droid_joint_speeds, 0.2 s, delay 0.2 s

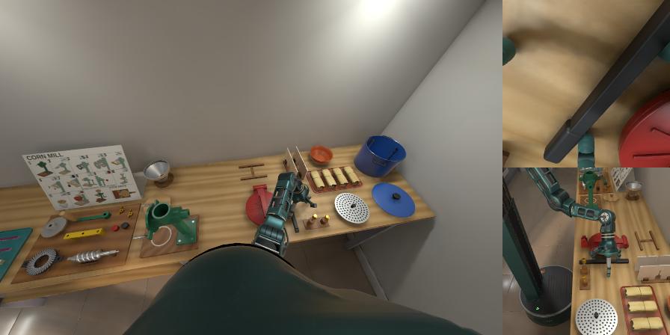R joints 34 26 66 -36 -72 -115, 442 -316 18, -1 0 -100, 6 100 0, 129, tips 0 -73 152, 63 36 153, -63 36 152. Torso joints 785. Base. Camera 104 -17 823, 60 -13 -79, -22 -98 0

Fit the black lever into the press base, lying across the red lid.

[-0.03, -0.03, 0.06, 0.00, -0.04, 0.01, 0.17, 0.000, 0.005, 0.000, -0.006, -0.003, 0.000, -0.007, 0.000, -0.002, 0.000, 0.000, 0.000, 0.00]
